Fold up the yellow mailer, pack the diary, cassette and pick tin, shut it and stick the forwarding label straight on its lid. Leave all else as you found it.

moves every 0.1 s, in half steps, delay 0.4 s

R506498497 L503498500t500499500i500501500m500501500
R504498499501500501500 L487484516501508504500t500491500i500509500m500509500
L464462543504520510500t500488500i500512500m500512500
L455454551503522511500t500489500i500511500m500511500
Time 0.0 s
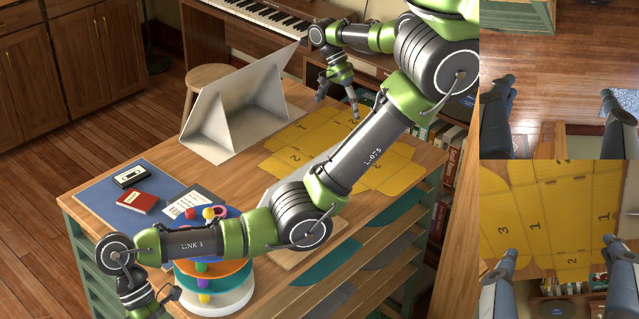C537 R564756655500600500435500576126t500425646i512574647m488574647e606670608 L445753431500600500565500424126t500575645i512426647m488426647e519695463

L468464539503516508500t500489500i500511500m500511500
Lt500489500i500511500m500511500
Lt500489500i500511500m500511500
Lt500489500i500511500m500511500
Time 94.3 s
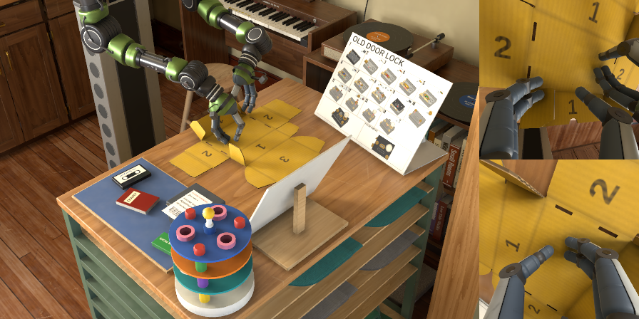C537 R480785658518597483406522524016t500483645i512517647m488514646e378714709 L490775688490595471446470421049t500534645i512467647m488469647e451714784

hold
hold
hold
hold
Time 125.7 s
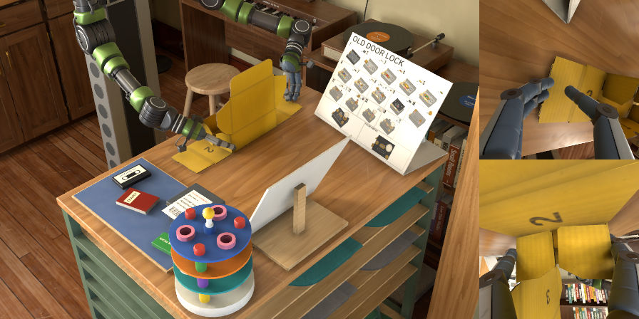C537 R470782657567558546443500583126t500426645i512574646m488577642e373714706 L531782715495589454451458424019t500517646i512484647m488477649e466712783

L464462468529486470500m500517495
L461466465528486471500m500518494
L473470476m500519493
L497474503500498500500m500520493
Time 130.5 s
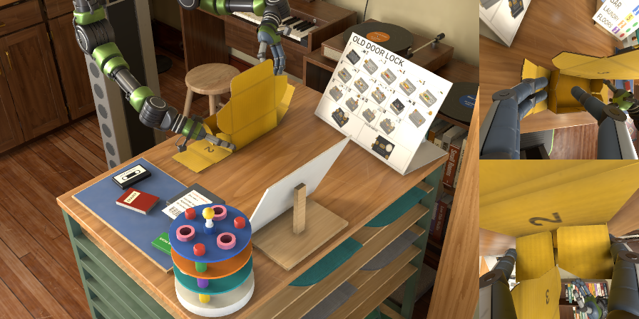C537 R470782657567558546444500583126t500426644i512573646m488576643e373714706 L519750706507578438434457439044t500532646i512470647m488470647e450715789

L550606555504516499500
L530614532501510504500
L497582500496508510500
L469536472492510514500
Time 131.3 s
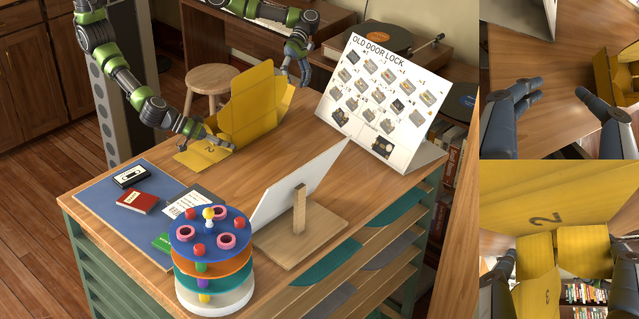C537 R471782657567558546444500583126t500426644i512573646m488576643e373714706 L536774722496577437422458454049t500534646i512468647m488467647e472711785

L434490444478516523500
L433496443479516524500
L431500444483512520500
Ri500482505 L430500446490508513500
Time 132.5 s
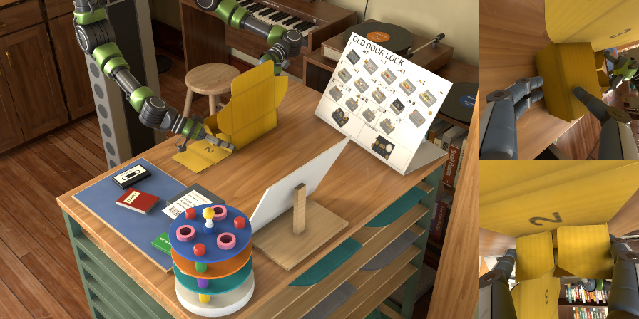C537 R470782657567557546443500582126t500426644i512574646m488576643e373714706 L505772696479570432425443465048t500533645i512468647m488467647e460713782

hold
Lt500499501
hold
Lt500498501
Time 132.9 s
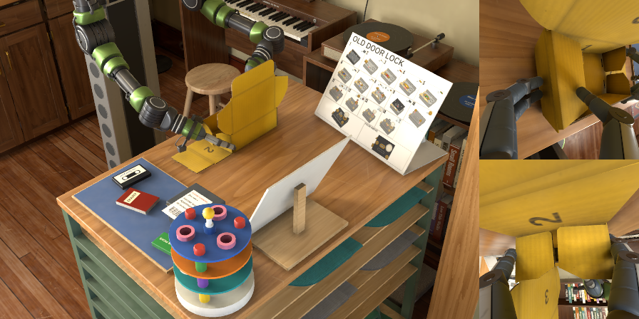C537 R470782657567557546443500582126t500426644i512574646m488577643e373714706 L501776694495581441423459451050t500535645i512468647m488467647e452714786

Lt500498500
hold
L500502503501498499500t500499500i500503500m500503500
L500506503506496494500i500506500m500505500
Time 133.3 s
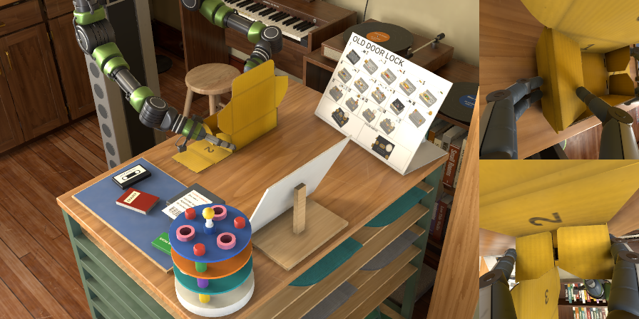C537 R470782657567557547443500582126t500426644i512574646m488577643e373714706 L501776694495581441423460450050t500535646i512468647m488467647e451714787

L500512503510492490500m500505500
L500516503514490486500i500506500m500505500
L500518503517490483500i500501500m500505500
L500520503518490481500m500505500
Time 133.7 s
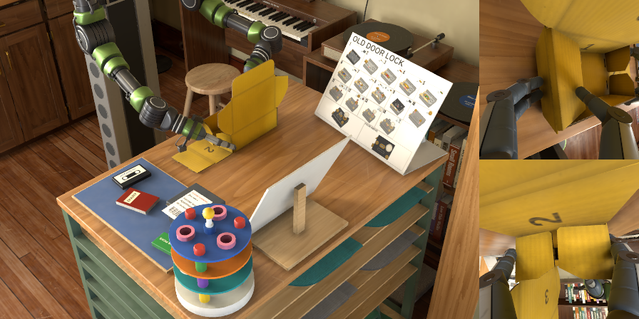C537 R470782657567557547443500582126t500426644i512574646m488577643e373714706 L501776694496581442423460450047t500534646i512470647m488470647e451715787

L500520503518488481500t500496499i500504499m500502499
L501520504518488481500t500493499i500506499m500502499
L501520504517488483500t500493499m500502499
L501520504517488483500t500494499i500504499m500503499
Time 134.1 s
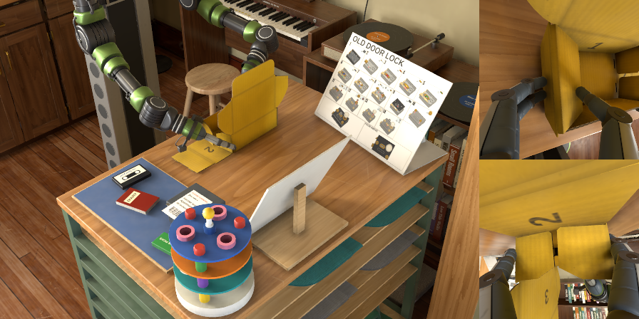C537 R470782657567557547443500582126t500426644i512574646m488577643e373714706 L501779694506586449423471443043t500534646i512473647m488475647e448715789

L501520504517488483500t500494499i500504499m500505499
L501514504515490484500t500494499i500505499m500505499
L504508504513492487500t500494499i500505499m500505499
L504502504510494490500t500494499i500505499m500505500
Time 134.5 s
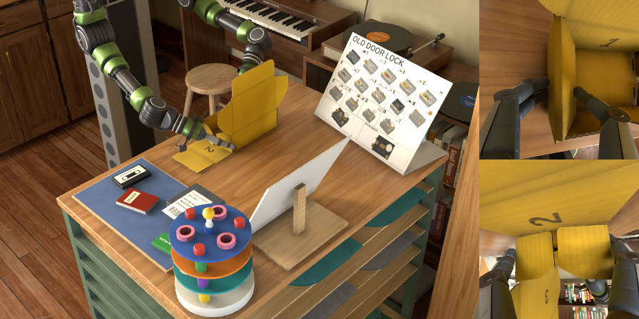C537 R470782657567557547443500582126t500426644i512574646m488577643e373714706 L501782695517589458425484436034t500529645i512478646m488477646e447715790

Ri500483505 L504502504507494493500t500493499i500506499m500505500
L503500506507496493500t500493498i500506499m500505499
L503500506507496493500t500492498i500506499m500506499
Lt500492498i500507498m500506498
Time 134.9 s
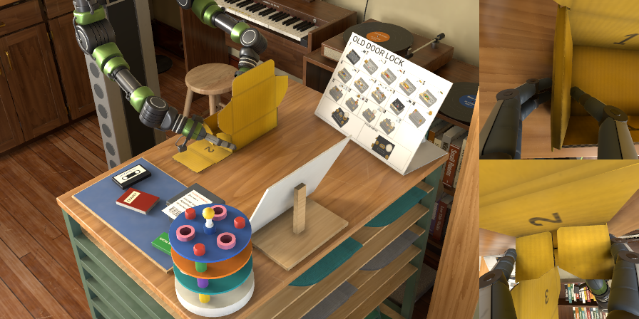C537 R471782657567557546443500582126t500426644i512574646m488577643e373714706 L502784695525590466427494432024t500524644i512483645m488483645e446715791

Lt500492498i500506498m500506498
L500498503t500492498i500507498m500506498
Lt500492498i500507499m500507499
Lt500493498i500508498m500507498
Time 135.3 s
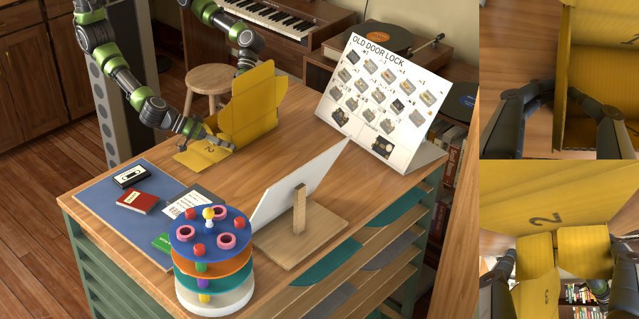C537 R471782657567558546443500582126t500426644i512574646m488577643e373714706 L503784696529591470429500430013t500518643i512488644m488488644e446715791

L499500501t500492498i500509498m500508498
L499502501t500491497i500510497m500509497
Lt500490496i500511496m500510497
L497502500t500488495i500512495m500511496
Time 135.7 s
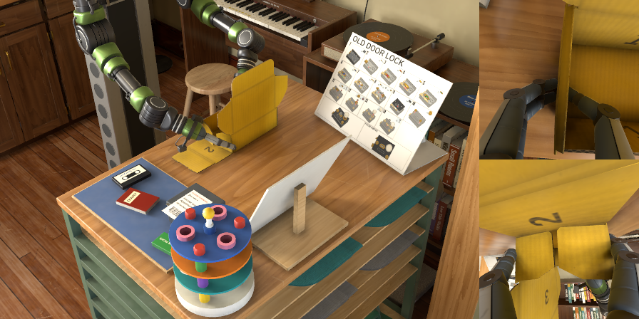C537 R470782657567557546443500582126t500426644i512574646m488577643e373714706 L503784696530591470429500430005t500513643i512491645m488491644e446715791

Lt500487495i500513495
Lt500486494m500512495
Li500514494m500513495
Lt500485493i500515493m500514494
hold
Rt500511503i500490503m500496501
Rt500502501i500498501m500499501 Lt500483492i500516492m500515493
Rt500499500i500501500m500501500
Rt500498500i500502500m500503500 Lt500482491i500518491m500516492
Rt500497500i500503499m500503500
Rt500496498i500505497m500506498 L499502501
Rt500488493i500512492m500510494
Rt500490494i500510494m500509494 L499502501
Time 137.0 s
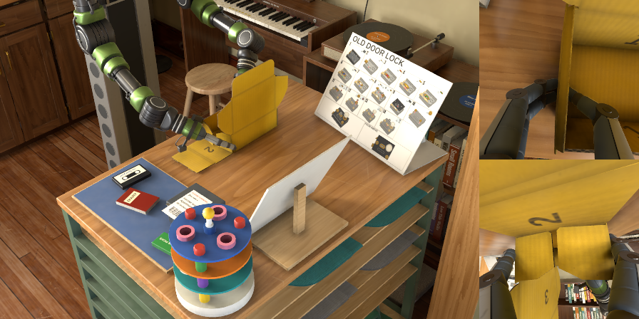C537 R470782657567558546443500582126t500423643i512576645m488579642e373714706 L503784696530591470429500429003t500513643i512492645m488492645e446715791

Rt500494496i500506496m500504497
Rm500499501
Rm500497502
hold
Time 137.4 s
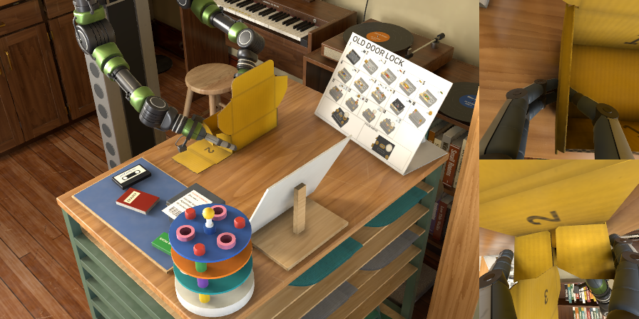C537 R471782657567558546443500582126t500415640i512584641m488588639e373714706 L503784696530591470429500430003t500513643i512492645m488492644e446715791

hold
hold
R493492496
R477472483500498500500
R461454471500496500500
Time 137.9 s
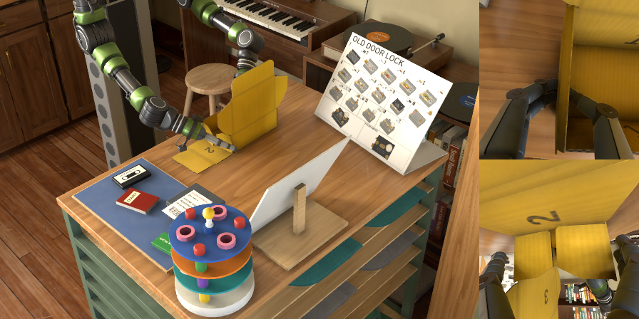C537 R471782657567558546444500583126t500411637i512587638m488588638e373714706 L503784696530591470429500430003t500513643i512492645m488492644e446715791

R450442462499494499500
R452444467
R466462478500496500500
hold
hold
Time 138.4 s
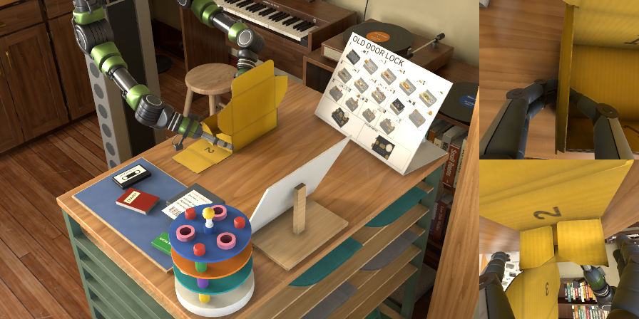C537 R466777653567558547442500582126t500411637i512587638m488588638e372714707 L503784696530591470429500430003t500513643i512492645m488492644e446715791

R499496499
hold
R497496500t500504502i500497502m500496502
R484482490t500512507i500489507m500488507
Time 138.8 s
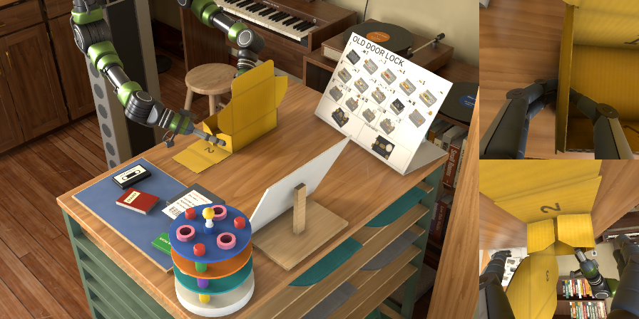C537 R462772650566558548441500581126t500411637i512587638m488588638e371714708 L503784696530591470429500429003t500513643i512492645m488492644e446715791

R464460476t500512508i500488508m500488508
R449442464t500510506i500488506m500489506
R443434461497500500500t500511503i500487503m500488503
R462438479482490496500t500513501i500487501m500487501
R492450506463478492500t500512500i500488500m500488500
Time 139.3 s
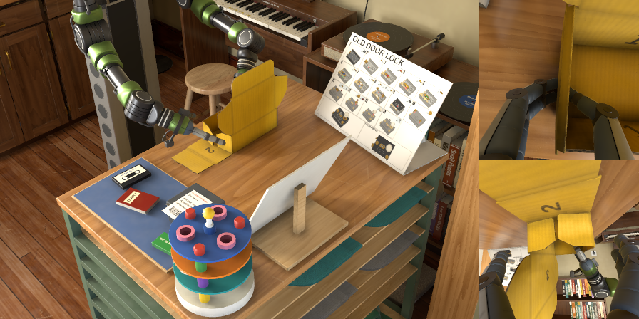C537 R461771649566558548441500581126t500418641i512582642m488581642e370714708 L503784696530591470429500430003t500513643i512492645m488492644e446715791

R517458528446466486500t500510500i500489500m500489500
R530462541436460485500t500511500i500489500m500489500
R534462542433460482500t500511500i500488500m500489500
R536464543432460484500t500510500i500488500m500489500
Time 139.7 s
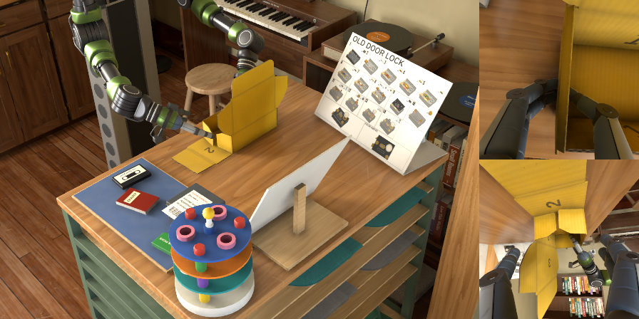C537 R453761644566559547439505579114t500434646i512565647m488565647e369715709 L503784696530591470429500430003t500513643i512492645m488492644e446715791

R536464543433460482500t500510500i500488500m500489500
R537466545435460484500t500510500i500488500m500489500
R554476547442468482500t500511500i500488500m500488500
R580490553452480484500t500511500i500488500m500488500
